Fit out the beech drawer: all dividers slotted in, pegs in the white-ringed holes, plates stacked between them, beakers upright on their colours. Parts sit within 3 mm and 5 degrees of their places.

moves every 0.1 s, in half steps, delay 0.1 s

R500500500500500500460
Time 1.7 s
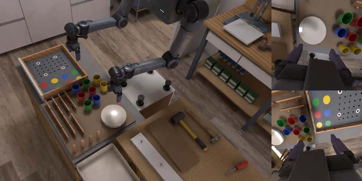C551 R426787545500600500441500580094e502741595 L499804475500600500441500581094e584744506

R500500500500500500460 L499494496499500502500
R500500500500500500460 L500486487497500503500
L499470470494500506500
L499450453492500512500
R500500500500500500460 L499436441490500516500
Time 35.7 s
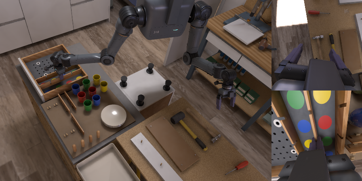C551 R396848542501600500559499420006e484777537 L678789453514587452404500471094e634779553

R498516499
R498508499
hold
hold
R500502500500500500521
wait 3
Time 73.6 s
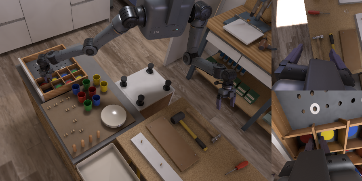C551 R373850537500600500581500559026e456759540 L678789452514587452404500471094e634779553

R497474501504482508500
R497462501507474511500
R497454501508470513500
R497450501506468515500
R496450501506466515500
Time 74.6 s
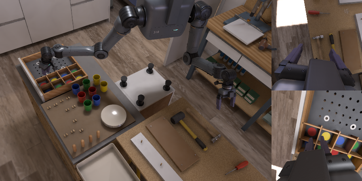C551 R371828538476597505541505591026e473772546 L678789452514587452404500471094e634779553

R494448498508468515500
R494448498506468513500
R496452499506468513500e508504507
R496458499506472513500
R497468501503480509500
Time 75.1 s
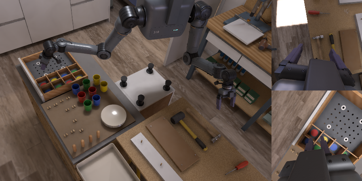C551 R370814537462593501509502600026e478774548 L678789452514587452404500471094e634779553

R498480499503488505500
hold
R500498500500498500500
hold
hold
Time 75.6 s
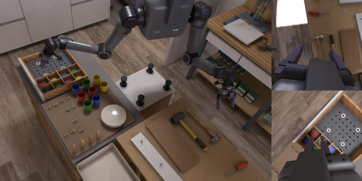C551 R369809538458591499499500600026e478774548 L678789453514587452404500471094e634779553

B500500499
B500500492
B500500480
B500500466
B500500453
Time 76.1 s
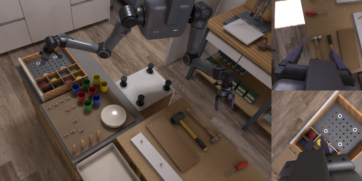C551 R368809546458591501503500600026e478774551 L673789448512587452403500475094e634779551

B500500442
B500500434
B500500429
B500500428
B500500430
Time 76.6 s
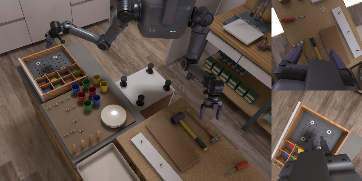C551 R369809594459591511526500596026e476774571 L641789427500587450400500499094e629779537

B500500434
B500500441
B500500451
B500500463
B500500476
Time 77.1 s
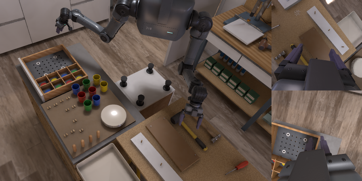C551 R380809638463591519547501588026e480774593 L608789414489587451402500521094e620779524

hold
hold
hold
hold
hold
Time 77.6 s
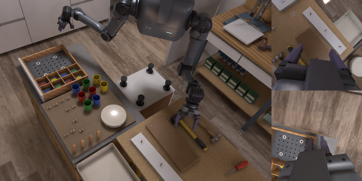C551 R382809643463591521550500587026e481774597 L604789413488587452403500524094e618779522

hold
R500510500e500508500 L500508500e500508500
R500524500e500524500 L500524500e500524500
R500538500e500538500 L500540500e500538500
R500548500e503542503 L500550500e501544503
R500552500e503542503 L500550500e501542504
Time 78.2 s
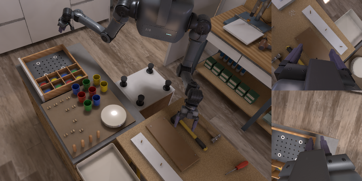C551 R382814643463591521550500587026e481779597 L604794413488587452403500524094e618784522

R502546501e502540501 L500546500e501540503
R500538500e500540500 L500538500e500540500
R500538500e498540499 L500538500e500540500
R500538500e500540500 L500538500e500540500
R500534500e499540497 L500534500e499540497
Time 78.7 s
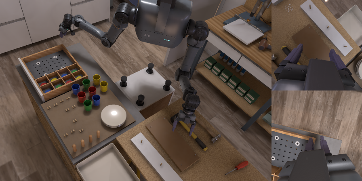C551 R382826643463591521550500587026e482790597 L604806413488587451403500524094e618795523

R500522500e495536496 L500522500e499534496
L500508500
hold
hold
hold
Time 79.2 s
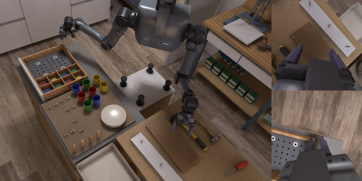C551 R382831643463591521550500587026e481797597 L604811413488587451403500524094e618802522

hold
R503502486500496500516
R507502466500492500500
R512502439500486500500
R516502415500482500500
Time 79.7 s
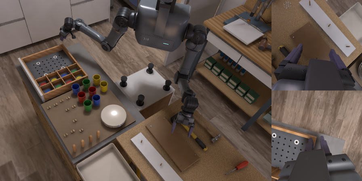C551 R383831638463591519546500589026e482798595 L604811413488587452403500524094e618802522

R519502399500478500500
R522502391500476500500
R522502391500474500500
R522502391498474499500
R522502391498476499500
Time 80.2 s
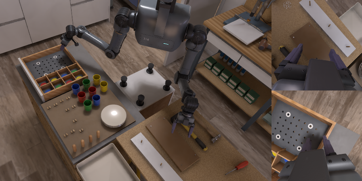C551 R389832610459591511525500597042e491803581 L604811413488587451403500524094e618802522

R522502389500476500500
R524504392500474500500
R525504393500474500500
R528502391500476500500
R530502392498476499500
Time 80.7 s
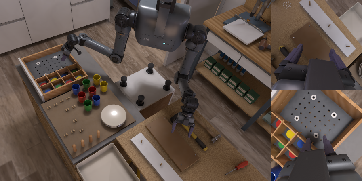C551 R395832579458591501502500600042e500804571 L604811413488587452403500524094e618802522

R532502393498474499500
R532502393500474500500
R535502396500474500500
R537502396498474499500
R539502395498474499500
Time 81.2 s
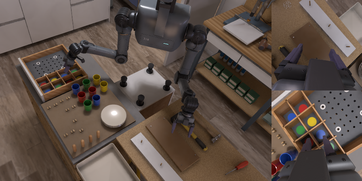C551 R404833550459591491477500597042e508805571 L604811413488587452403500524094e618802522

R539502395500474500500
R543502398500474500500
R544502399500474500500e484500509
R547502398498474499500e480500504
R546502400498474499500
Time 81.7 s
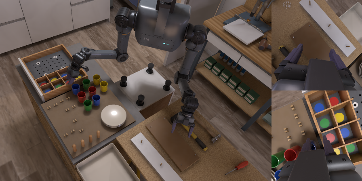C551 R416833521462591481454500589042e508805576 L604811413488587452403500524094e618802522

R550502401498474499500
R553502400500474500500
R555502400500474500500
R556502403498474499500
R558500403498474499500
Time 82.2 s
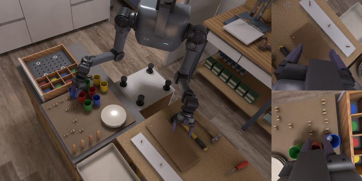C551 R430834494468591472434500575042e500804576 L604811413488587452403500524094e618802522

R559502406500474500500
R561502407500474500500
R562502409498476499500
R564500410498476499500
R567500408501474498500
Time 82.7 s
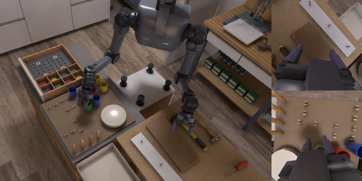C551 R447834468475590465418500557042e492803567 L604811413488587452403500524094e618802522

R567500408501474498500
R568502409498474499500
R567502413498474499500
R567502415500476500500
R561500419500478500500e486476436
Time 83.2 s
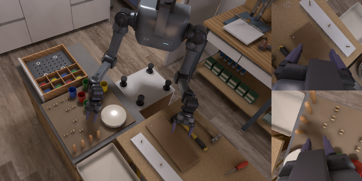C551 R465835443485591461407500536042e487800551 L604811413488587452403500524094e618802522

R554500427500480500500
R539500448498484499500
R528500467498488499500
R516500482
R508500488500498500500
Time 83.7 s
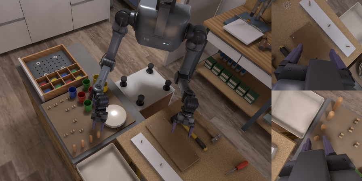C551 R476835428491591459402500521042e485794538 L604811413488587452403500524094e618802522

R504500495500498500500
hold
hold
R500500500
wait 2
R500512500
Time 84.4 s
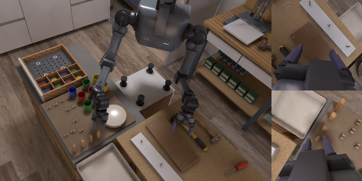C551 R477835427491591459402500521042e485794536 L604811413488587452403500524094e618802522

R500526500
R497544501
R498556499
R498548499
R498532499
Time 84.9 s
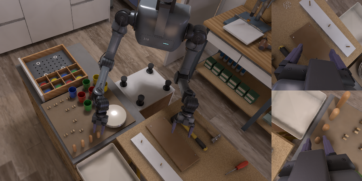C551 R477844426491591459402500521042e483793537 L604811413488587452403500524094e618802522

R500516500
hold
R500500500
R500500500501500498460
R500500500501500498460
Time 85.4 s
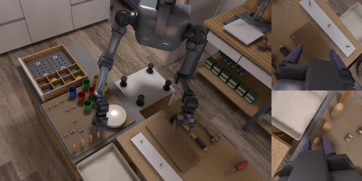C551 R476848427491591459402500521042e482793538 L604811413488587452403500524094e618802522

R501500498500500500460
hold
R500500500500500500473
hold
hold
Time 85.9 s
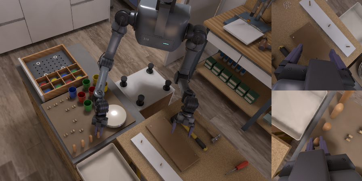C551 R476848426492591459402500521021e482793537 L604811413488587452403500524094e618802522

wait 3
R500486500
R500468500
R500444500
R500426500
R492416504500502500500
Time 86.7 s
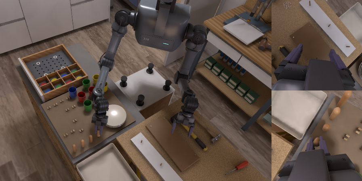C551 R477841426492591459402501520021e483794537 L604811413488587452403500524094e618802522

R481418513500504500500
R456436530500510500500
R434458547502516501500
R419480559502518501500
R413496564500520500500
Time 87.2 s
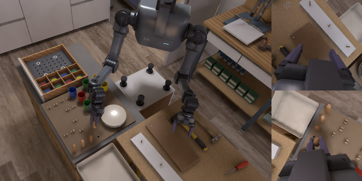C551 R468822433489591459404501528021e491795536 L604811413488587452403500524094e618802522

R411502563500520500500
R411500563501520503500
R411500563501522503500
R411500565500522500500
R412500568500520500500
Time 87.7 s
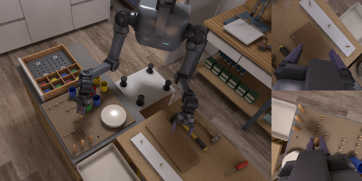C551 R444822450481591462411500545021e491798544 L604811413488587452403500524094e618802522

R416500569500520500500
R416500569500522500500
R418500569500522500500
R418500574502522501500
R420500576502522501500
